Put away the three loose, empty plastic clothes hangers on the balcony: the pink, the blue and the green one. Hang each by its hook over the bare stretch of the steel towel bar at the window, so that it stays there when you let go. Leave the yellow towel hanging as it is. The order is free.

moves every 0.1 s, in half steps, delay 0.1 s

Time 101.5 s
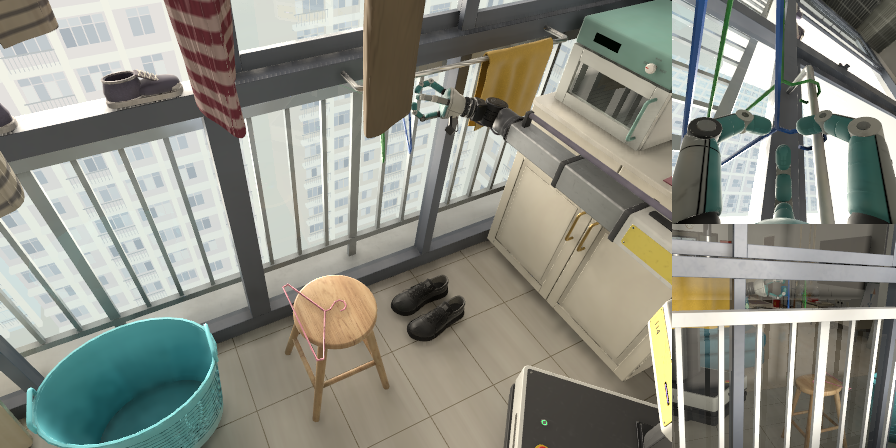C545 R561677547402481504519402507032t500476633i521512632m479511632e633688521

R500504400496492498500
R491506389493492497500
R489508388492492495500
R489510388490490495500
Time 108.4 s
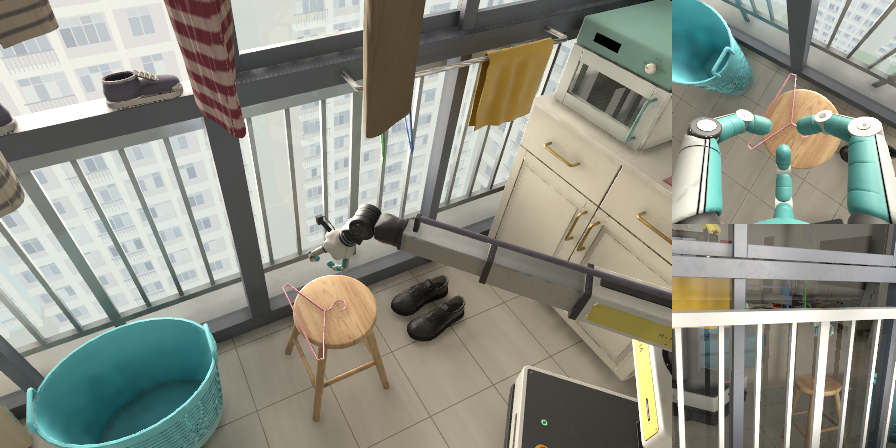C545 R491763464453585522582534546032t500476633i521512632m479511632e544712441

R500554500e501546502
R500554500e500546500
R500554500e500546500
R500554500e500546500
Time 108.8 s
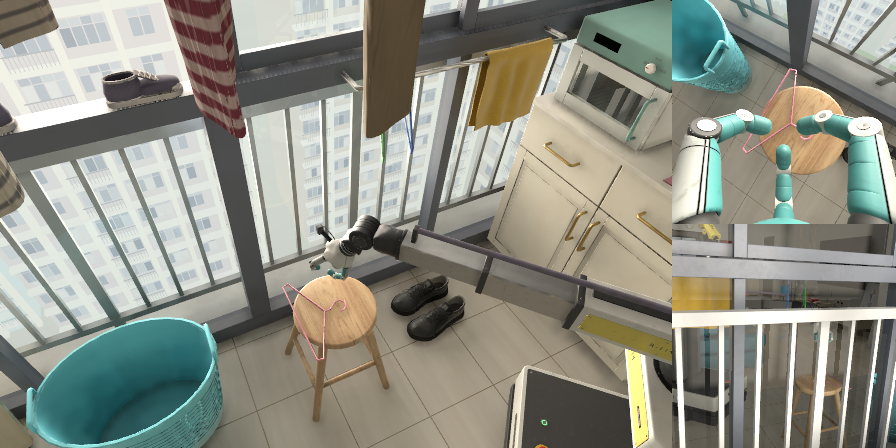C545 R491773464452585522582534546032t500476633i521512632m479511632e544722441

R500554500e501546502
R500554500e501546502
R500554500e501546502
R500556500e498546501
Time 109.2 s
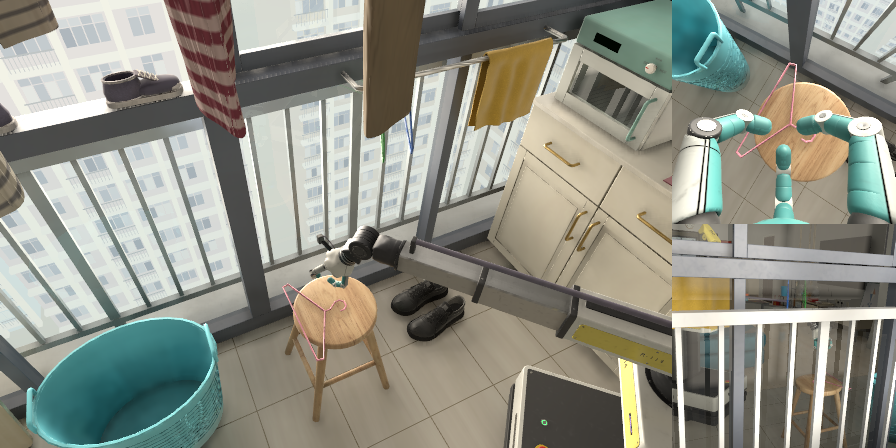C545 R491784464452585522582534546032t500476633i521512632m479511632e544732441

R500556500e498546501
R500554500e501546502
R500554500e501546502
R500554500e501546502
